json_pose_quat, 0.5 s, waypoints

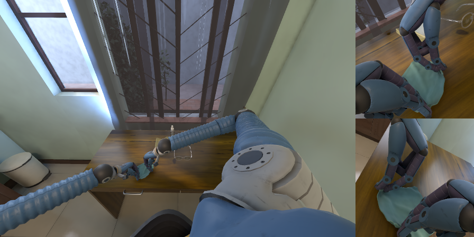R 503 -245 28, -12 19 -98, 92 39 -4, 0, tips 16 31 144, 17 44 142, 6 35 74, -9 36 57. L 515 -154 24, -31 -22 -92, -63 78 3, 0, tips 17 -35 144, 16 -48 142, 7 -36 72, -9 -36 58. Camera 60 -65 768, 58 -57 -59, -70 -72 0
{"right": {"position": [0.503, -0.245, 0.028], "rotation": [0.101, -0.552, -0.826, -0.046], "gripper": 0.000, "thumb": [0.016, 0.031, 0.144], "index": [0.017, 0.044, 0.142], "middle": [0.006, 0.035, 0.074], "ring": [-0.009, 0.036, 0.057]}, "left": {"position": [0.515, -0.154, 0.024], "rotation": [0.188, 0.329, -0.924, 0.049], "gripper": 0.000, "thumb": [0.017, -0.035, 0.144], "index": [0.016, -0.048, 0.142], "middle": [0.007, -0.036, 0.072], "ring": [-0.009, -0.036, 0.058]}}

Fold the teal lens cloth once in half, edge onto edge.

{"right": {"position": [0.525, -0.257, 0.055], "rotation": [0.143, -0.650, -0.740, -0.096], "thumb": [0.015, 0.039, 0.144], "index": [0.017, 0.037, 0.139], "middle": [0.007, 0.035, 0.070], "ring": [-0.009, 0.035, 0.058]}, "left": {"position": [0.533, -0.159, 0.047], "rotation": [0.210, 0.475, -0.850, 0.091], "gripper": 0.001, "thumb": [0.015, -0.044, 0.143], "index": [0.017, -0.040, 0.139], "middle": [0.007, -0.036, 0.067], "ring": [-0.009, -0.035, 0.058]}}
